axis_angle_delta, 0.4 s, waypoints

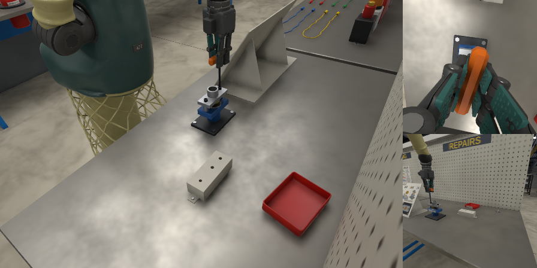R 605 -35 1079, 0 -1 -100, 98 -19 0, 17. Base. Camera 1014 -677 1458, -46 58 -67, 82 57 -6

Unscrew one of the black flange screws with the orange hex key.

position: 0.1 -0.2 -0.4; rotation: 0.01 0.01 1.00 54.6; gripper: 0.0
base: 0.1 0.0 0.0
